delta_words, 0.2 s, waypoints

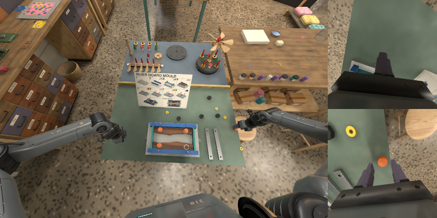R 576 836 198, 0 100 0, 100 0 -5, 48. L -272 754 115, 0 100 0, -21 0 98, 0. Base. Head -12 67. Camera 1706, 0 92 39, 100 0 0

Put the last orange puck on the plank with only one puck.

R down 23 near 1 tipaway 0 L right 0 open 1 B500500500
